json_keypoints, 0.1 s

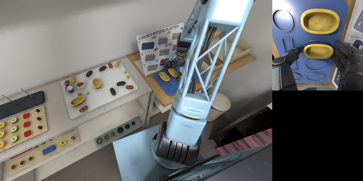R 542 -333 42, 1 0 -100, 99 14 1, 112, tips 0 -66 176, 30 63 178, 0 69 178, -30 63 178. Camera 8 178 762, 54 -20 -82, -35 -94 0
{"arm": {"points": [541.5, -332.5, 162.0, 477.1, -342.1, 41.5, 607.7, -323.3, 42.6], "thumb": [0.0, -66.2, 175.8], "index": [30.3, 63.2, 178.1], "middle": [0.0, 69.1, 178.2], "ring": [-30.3, 63.2, 178.1]}}

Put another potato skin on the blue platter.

{"arm": {"points": [540.7, -325.9, 182.9, 477.6, -335.4, 62.3, 606.0, -316.9, 63.4], "thumb": [0.0, -66.5, 175.3], "index": [30.3, 63.7, 178.1], "middle": [0.0, 66.9, 178.2], "ring": [-30.3, 63.8, 178.0]}}
